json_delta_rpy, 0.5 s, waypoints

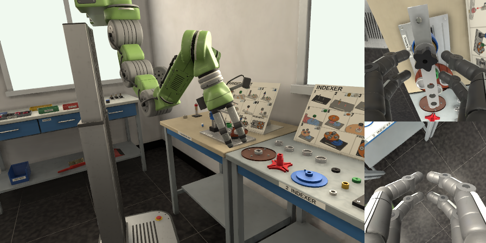R 316 -696 239, 29 -22 -93, -36 -93 10, 4, tips 18 -10 147, 18 10 147, -18 10 147, -18 -10 147. L 537 46 190, 0 -3 -100, 100 2 0, 47, tips 19 31 147, 18 -32 147, -18 -31 147, -18 31 146. Base. Camera 63 -1243 455, 20 94 -26, 97 -23 -8

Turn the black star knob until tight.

{"right": {"position": {"x": 0.1, "y": 0.2, "z": 0.2}, "thumb": {"thumb_x": 0.0, "thumb_y": -0.3, "thumb_z": -0.3}, "index": {"index_x": 0.0, "index_y": -0.4, "index_z": -0.5}, "middle": {"middle_x": 0.0, "middle_y": -0.4, "middle_z": -0.5}, "ring": {"ring_x": 0.0, "ring_y": 0.1, "ring_z": 0.0}}, "left": {"position": {"x": 8.5, "y": 6.6, "z": 0.6}, "rotation": {"roll": -0.1, "pitch": -0.3, "yaw": 66.3}, "thumb": {"thumb_x": 0.0, "thumb_y": 0.3, "thumb_z": 0.2}, "index": {"index_x": 0.0, "index_y": 0.4, "index_z": -0.1}, "middle": {"middle_x": 0.0, "middle_y": 0.1, "middle_z": 0.1}, "ring": {"ring_x": 0.0, "ring_y": -0.5, "ring_z": 0.1}}, "base": {"forward": -0.1, "left": -0.2, "turn_left": 0.0}}
